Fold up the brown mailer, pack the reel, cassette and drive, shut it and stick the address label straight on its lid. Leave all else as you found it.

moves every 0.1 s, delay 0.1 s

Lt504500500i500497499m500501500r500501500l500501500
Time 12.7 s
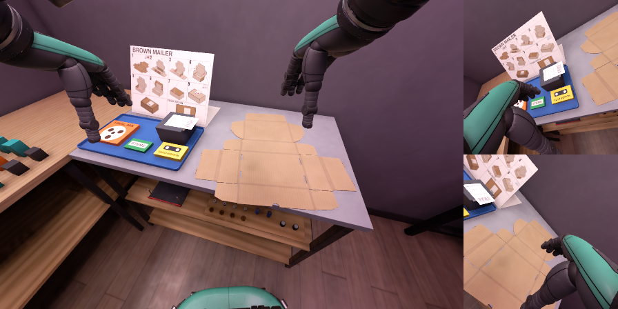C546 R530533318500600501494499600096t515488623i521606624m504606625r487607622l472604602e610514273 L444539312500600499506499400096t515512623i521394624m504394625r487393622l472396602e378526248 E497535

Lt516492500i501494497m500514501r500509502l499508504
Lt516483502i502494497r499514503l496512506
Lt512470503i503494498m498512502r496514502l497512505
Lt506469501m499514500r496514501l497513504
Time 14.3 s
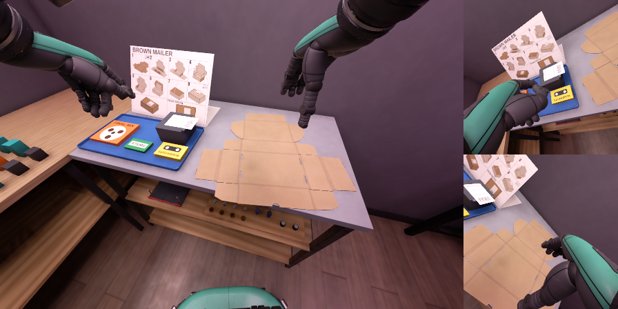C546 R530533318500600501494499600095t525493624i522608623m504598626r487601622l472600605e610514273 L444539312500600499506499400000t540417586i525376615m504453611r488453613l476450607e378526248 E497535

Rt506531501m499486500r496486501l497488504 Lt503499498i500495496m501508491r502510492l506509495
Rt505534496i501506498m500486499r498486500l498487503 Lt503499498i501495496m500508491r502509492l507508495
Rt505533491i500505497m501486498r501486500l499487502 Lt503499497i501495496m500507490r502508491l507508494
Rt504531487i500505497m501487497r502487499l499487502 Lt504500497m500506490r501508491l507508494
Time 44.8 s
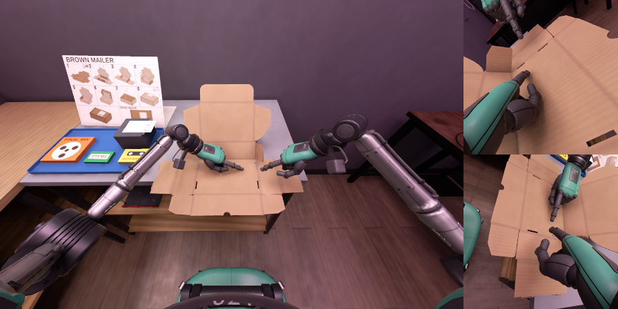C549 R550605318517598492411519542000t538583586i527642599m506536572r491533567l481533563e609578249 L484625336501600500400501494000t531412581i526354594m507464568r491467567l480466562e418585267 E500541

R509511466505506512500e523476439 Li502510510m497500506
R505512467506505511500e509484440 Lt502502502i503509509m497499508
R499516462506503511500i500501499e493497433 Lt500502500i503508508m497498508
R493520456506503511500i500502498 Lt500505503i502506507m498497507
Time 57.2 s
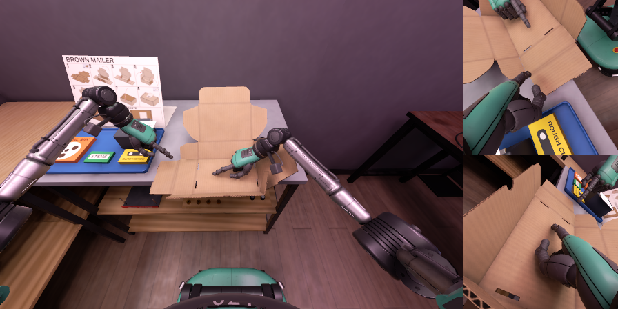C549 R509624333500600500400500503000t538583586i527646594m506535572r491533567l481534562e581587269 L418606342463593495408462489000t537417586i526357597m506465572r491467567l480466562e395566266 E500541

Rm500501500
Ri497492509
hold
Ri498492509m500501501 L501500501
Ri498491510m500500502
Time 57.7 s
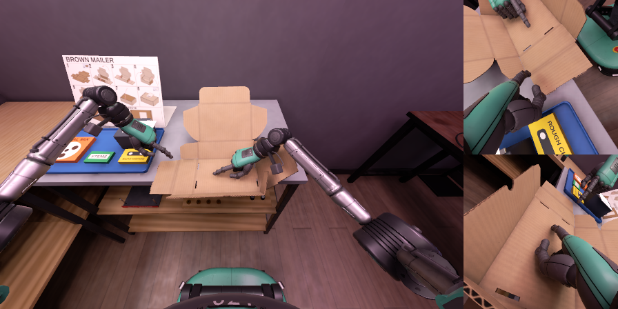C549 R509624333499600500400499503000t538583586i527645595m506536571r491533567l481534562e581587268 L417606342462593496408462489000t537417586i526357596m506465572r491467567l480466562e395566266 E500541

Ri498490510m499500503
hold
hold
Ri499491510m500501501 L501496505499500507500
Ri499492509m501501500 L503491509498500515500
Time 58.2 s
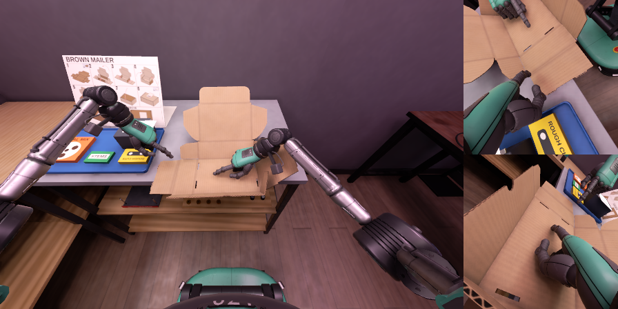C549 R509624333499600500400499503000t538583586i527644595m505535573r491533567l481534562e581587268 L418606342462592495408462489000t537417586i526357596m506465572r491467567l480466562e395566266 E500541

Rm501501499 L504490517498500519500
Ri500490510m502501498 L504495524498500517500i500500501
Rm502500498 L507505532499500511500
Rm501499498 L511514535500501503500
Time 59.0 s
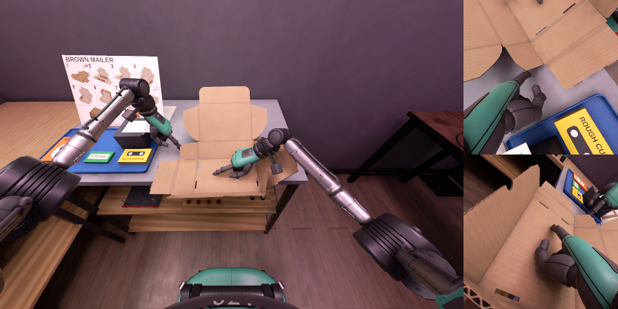C549 R508624333498600500400498503000t538583586i528644596m505535571r491533567l481534562e581587268 L424609358450586494414450492000t537417586i526357597m506465572r491467567l480466562e411561283 E500541

Ri498491510m499501503 L507505485501501488500i501499499
Ri497490510m501503502 L508494475501499495500i502498498
Ri496490510m503505502 L507486468500496499500i503498498
Ri496490510m503505501 L507483466500494500500i503499499
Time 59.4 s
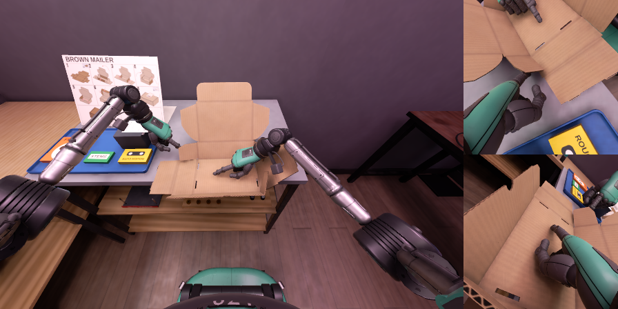C549 R509624333498600500400498503000t538583586i527645595m504535573r491533567l481534562e581587268 L427610351462593497408462491000t537417586i527356596m506465572r491467567l480466562e406566276 E500541

Rm502504500 L512484468499492500500i502500500
Ri497491509m502501499 L519487471499491500500i501500499
Ri499491509m500497499 L527491475499490500500i500497496
Ri500492509m499494498 L532495480499489500500i499497495
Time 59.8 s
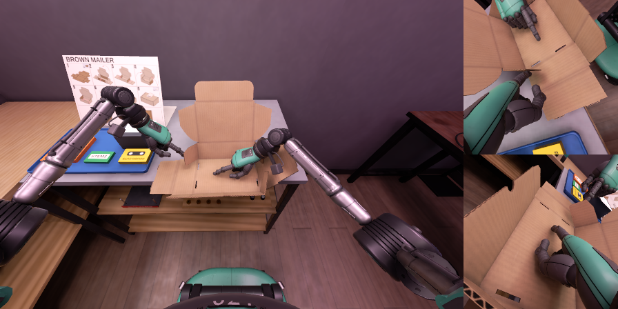C549 R509624333499600500400499503000t538583586i525644596m507539572r491533567l481534562e581587268 L434604338463593493410462480000t537417586i528356597m506465572r491467567l480466562e399569267 E500541

Ri501493508m497494498 L534500489499490500500i498498497
Ri502493508m497494498 L534504497499492499500
Ri502491510m497497500 L532508505500494499500i499502502
Rm498501501 L528511509500494500500i501504505
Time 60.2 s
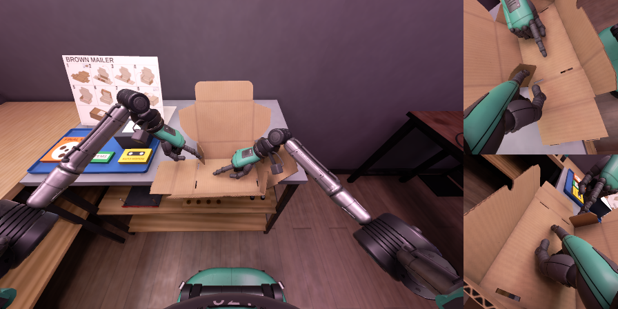C549 R509624333499600500400499503000t538583586i527645595m504532571r491533567l481534562e581587268 L447604334465593487413462468000t537417586i526354594m506465572r491467567l480466562e401573267 E500541

Rt498499500i500491510m501506502 L517509507i502504506
Rt498500499i500493508m503506502 L505503500i503504505
Rt500500499i499494507m503506502 L492495484501501499500i502502503
Rt501500500i498495506m502505503 L483491470501502498500i501500499
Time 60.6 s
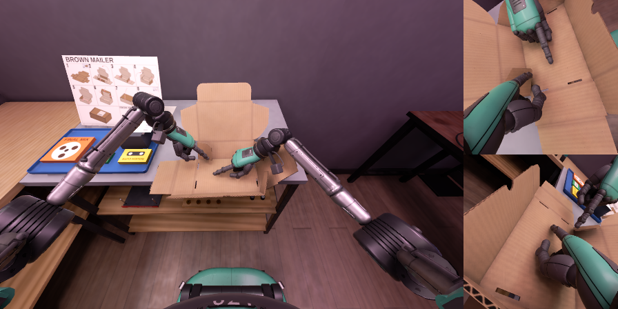C549 R509624333499600500400499503000t536583586i528645595m505536571r491533567l481534562e581587268 L453606335465592486415462465000t537417586i528360601m506465572r491467567l480466562e406574270 E500541

Ri497496504m502504503 L471493468501503497500i499496495
Ri497498502m501501504 L461499475501504496500i498496495
Ri498498502m499498503 L454506484501506494500i499496495
Ri499495505m497496501 L452512489501507494500i500496495
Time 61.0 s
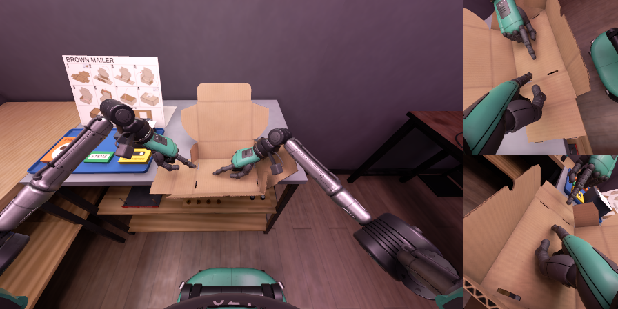C549 R509624333499600501400499503000t537583586i526646594m508538573r491533567l481534562e581587268 L441605324469594490411467468000t537417586i527358599m506465572r491467567l480466562e394573257 E500541

Ri500493507m497495499 L453514486501506493500i500496495
Ri500491509m497495497 L457513479501506493500
Ri500493508m497497496 L466513471502505493500i500497496
Ri500496505m499500496 L476513465502505493500i500499498
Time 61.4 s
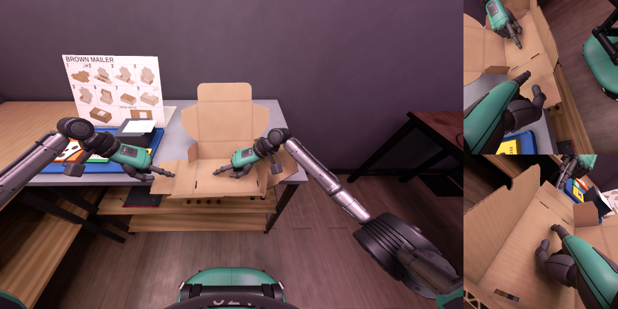C549 R509624333499600500400499503000t537583586i527645595m504532572r491533567l481534562e581587268 L423610316478597494406477475000t537417586i527355595m506465572r491467567l480466562e383567241 E500541

Ri500496505m502503498 L490513461501505493500e489486456
Rt497499499i500496505m503505501 L502513459501505492500e502506456
Rt498497501m503506502 L519512469500503493500i501497496e508516469
Rt498499499i501496505m502505503 L531509483500501494500
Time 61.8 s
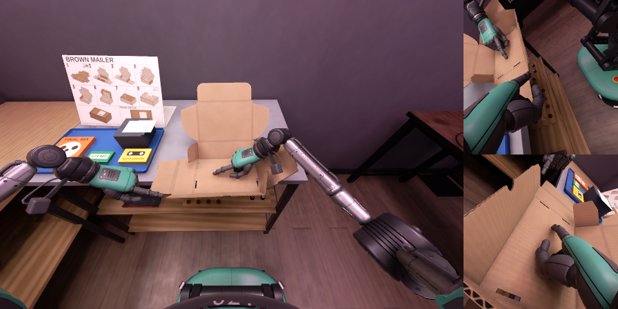C549 R509624333499600500400499503000t535582585i526646594m506536569r491533567l481534562e581587269 L422615299490599499402490481000t537417586i527356597m506465572r491467567l480466562e380564220 E500541

Rt499501498m502503505 L526505495
Rt497501496i502496505m500501507 Li500499499
Rt499501498i502496506m499500506 L501501501
Rt501501501i502495507m497499505
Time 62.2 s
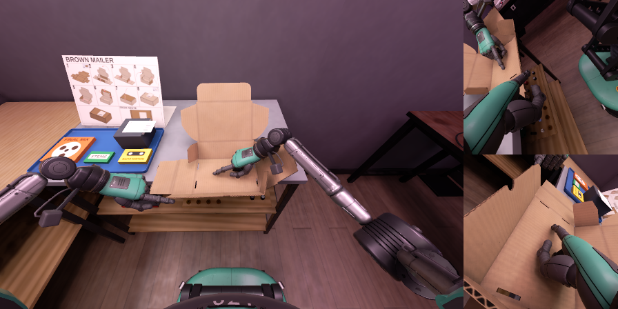C549 R509624333500600501400500504000t533583582i527646594m507537573r491533567l481534562e581587268 L429617298492600499402492481000t537417586i527354594m506465572r491467567l480466562e381566219 E500541

Rt503500503i501492509m497498504 L500501502
Ri501494507m497498501 L500502512
Ri499500500m498498497 L501503524
Rt501500501i499504495m500499494 L502497531
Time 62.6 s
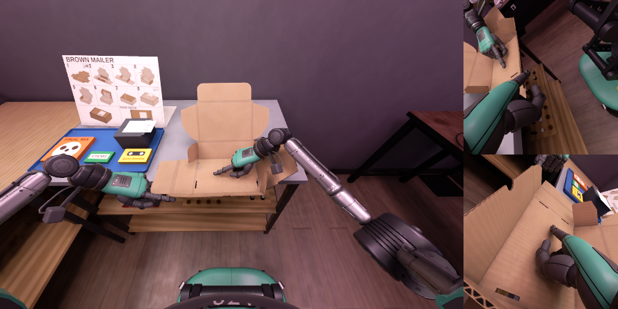C549 R509624333499600500400499504000t535583585i528645595m503535575r491533567l481534562e581587268 L429617302492600499402492482000t537417586i527354594m506465572r491467567l480466562e381566224 E500541

Ri499504495m502500493 L504489531i499498497
Ri499504495m503500494 L511486529i499497495
Rm503502496 L518487526i497496495
Rt498499499i500499502m503503500 L527491520
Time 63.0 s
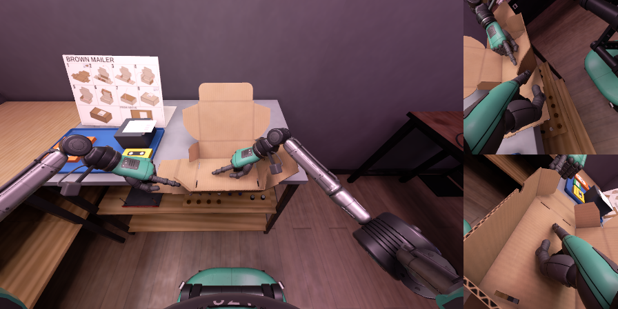C549 R509624333500600500400500503000t536583585i526649590m506535568r491533567l481534562e581587269 L433613314492600499402492482000t537417586i527354594m506465572r491467567l480466562e385570236 E500541

Rt498497501i500495506m501503504 L532495514i497496495
Rt499496502m500501507 L534500507i498498497
Rt499495502i501495506m498501508 L533503501i500500499
Rt499496501i501491510m497501508 L531506493i503500499
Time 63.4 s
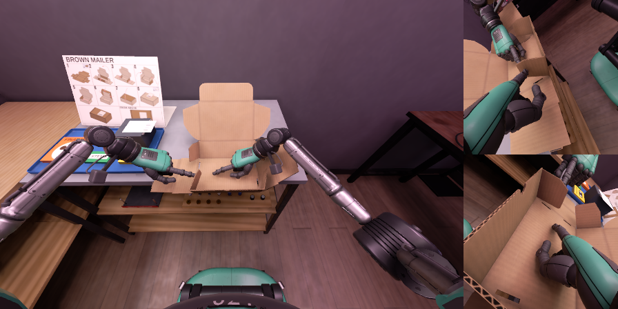C549 R509624333500600501400500503000t534581585i527647593m507536571r491533567l481534562e581587269 L445612318492600499402492482000t537417586i525351590m506465572r491467567l480466562e389574243 E500541

Rt499498499m497502508 L528509487i506499498
Rt498501497 L518508489i507497495
Rt498504493m499501501 L505504496i506497495
Rt499505497i498493508m500501498 L483499506500498499500i503497495
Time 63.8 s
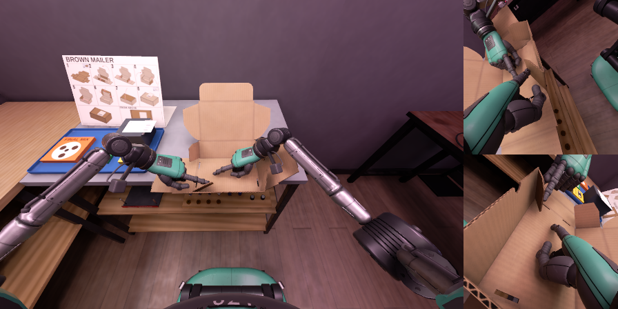C549 R509624333500600500400500504000t533579583i528645594m504536576r491533567l481534562e581587269 L454615314492600499402492482000t537417586i530352591m506465572r491467567l480466562e391577243 E500541

Rt502503502i498494507m501500494 L463497511500495498500i499498496
Rt503501505i497495506m503499492 L452499503501492496500i494499499
Rt503500505i497495506m503499492 L451504489502490494500i495502503e479482459
Rt502500503i497495506m503498494 L458507478503488493500i498502504e487490446
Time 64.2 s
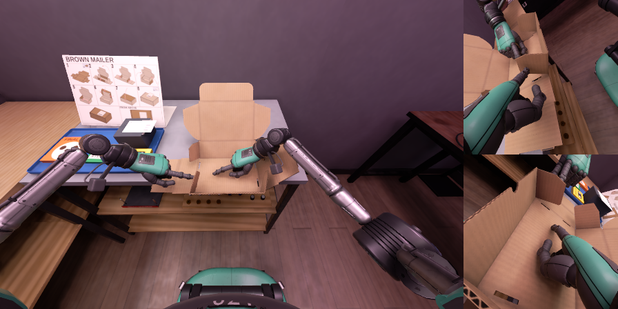C549 R509624333499600500400499503000t534583584i527645595m506536570r491533567l481534562e581587268 L440614315497600499404497473000t537417586i528350589m506465572r491467567l480466562e387573238 E500541

Rm502498499 L466510472503486492500i500504506e502504440
Ri498494507m499499504 L476513467503484491500i500504505e514512436
Rt499498500i499493508m497501508 L483516462503484491500i500501501e523513433
Rt499496502i500492509m497501508 L492521459504484492500i500501501
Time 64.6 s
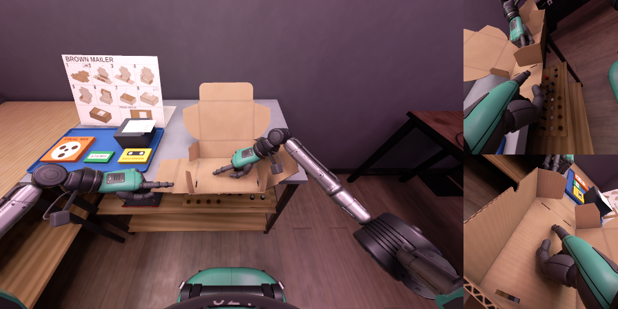C549 R509624333499600500400499503000t536583585i526646594m507534568r491533567l481534562e581587268 L427618303509599505412510454000t537417586i527355596m506465572r491467567l480466562e387573214 E500541

Rt499494504i500491510m497502508 L499527459504485492500i500501501
Rt500494504i500490511m498503507 L505536471504486493500i500502502
Rt500495502m499504504 L510543490504488494500
L516534515503492497500
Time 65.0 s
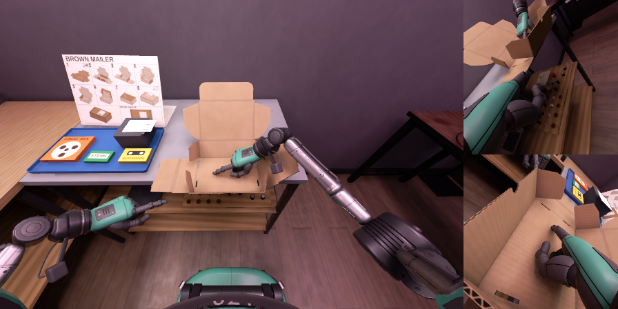C549 R509623333499600500400499503000t534579586i527645596m504536576r491533567l481534562e581587269 L428630289518597515425523438000t537417586i527357597m506465572r491467567l480466562e402577189 E500541

L520516534501496499500
L516496531
L507484515
Rt501506498i499499501m502498495l499500500 L502475508500504500500
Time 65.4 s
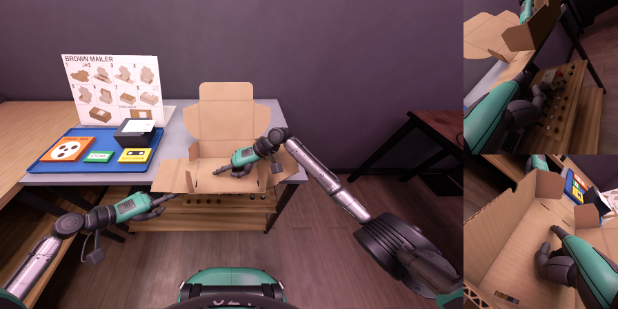C549 R509623333499600500400499503000t534578585i527644596m504538576r491533567l481534562e581587268 L434635299518597517429525434000t537417586i527357597m506465572r491467567l480466562e405583194 E500541

Rt498510494i499498502m503498494 L502469512500510500500i500499499
Rt495512490i499498501m503498493 L506469519500514500500i499498498
Rt498505497i500496504m503498494 L512472522500516500500i498497498
Rt502498504i502494506m502498495 L518476522499516501500i497497496
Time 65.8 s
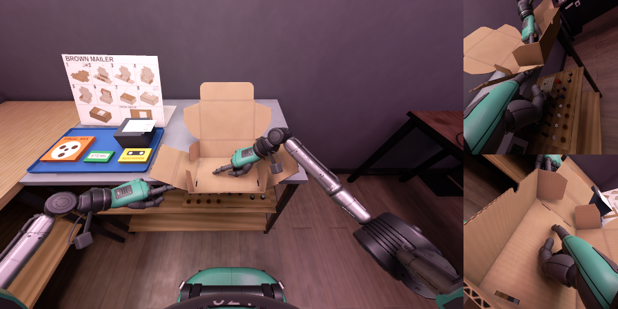C549 R509623333499600500400499503000t531588579i526645594m507536570r491533567l479534562e581587268 L436624304520597515420525445000t537417586i527358599m506465572r491467567l480466562e399582202 E500541

Rt504495508i503495507m500498499 L524480520497514504500i498495494
Rt503496506i504496505m498499503 L528484515496510508500i500492490
Rt502498503i504496505m497501508 L528489511495506510500i502492489
Rt502499501i503494507m497502508 L513495504498502505500i505493490
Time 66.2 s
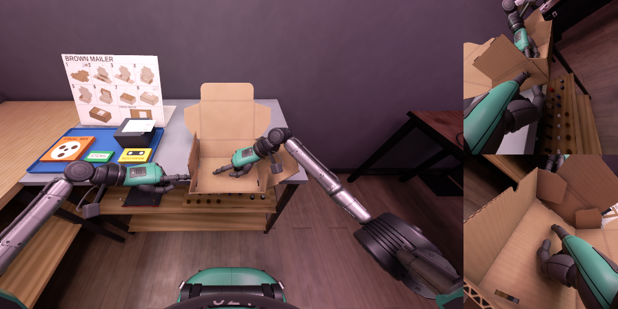C549 R509623333499600500400499504000t535584586i528646594m507533569r491533567l479534562e581587268 L445616311514599507410516460000t537417586i524356596m506465572r491467567l480466562e392581220 E500541

Rm497503507 L493501497501499496500i507495492
Ri500494507m499504504 L480508491504496491500i508498497
Ri498493508m500505502 L477513488505494490500i506504505
Ri496491510m502505501 L478516484503493494500i502504506
